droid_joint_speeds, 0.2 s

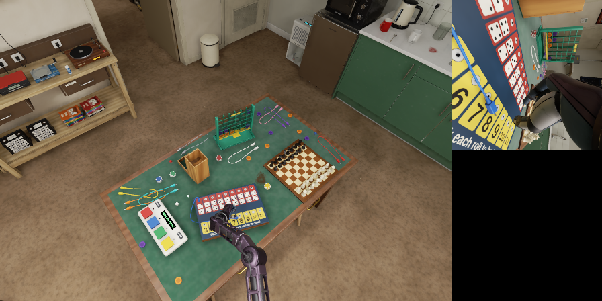R joints 103 35 -134 60 60 -71 49, 612 -429 109, -31 -62 -72, 90 -45 0, 13, tips 13 21 104, 13 57 105, 6 36 62, -8 34 55, -18 33 50. Torso joints 539. Base. Camera 179 -74 1472, 49 -33 -81, -56 -83 0

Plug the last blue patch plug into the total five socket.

[-0.01, 0.00, 0.00, -0.01, 0.00, 0.01, -0.01, 0.84, 0.000, 0.000, 0.000, 0.000, 0.000, 0.000, 0.000, 0.000, 0.000, 0.000, 0.000, 0.000, 0.000, 0.000, 0.000, 0.000, -0.010, 0.030, 0.00]
